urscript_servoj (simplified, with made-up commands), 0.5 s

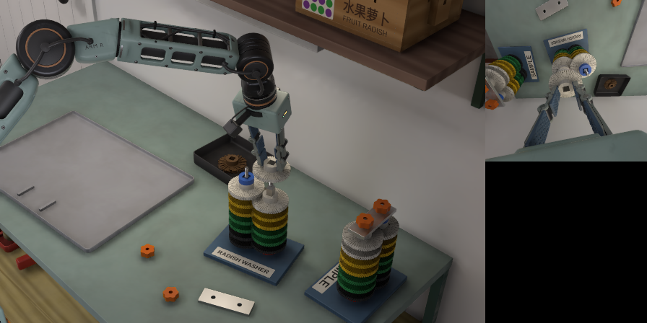R joints -5 49 -44 66 46 67 123, 688 -166 277, 27 7 -96, -28 96 -1, 32. Torso joints 424. Base. Camera -165 -939 1116, 57 57 -59, 71 -70 0
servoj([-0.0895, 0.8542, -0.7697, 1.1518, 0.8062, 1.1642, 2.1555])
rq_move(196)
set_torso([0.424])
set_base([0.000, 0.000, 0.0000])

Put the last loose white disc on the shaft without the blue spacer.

servoj([-0.0906, 0.8815, -0.7428, 1.2091, 0.8296, 1.0886, 2.1182])
rq_move(255)
set_base([0.000, 0.000, -0.0003])
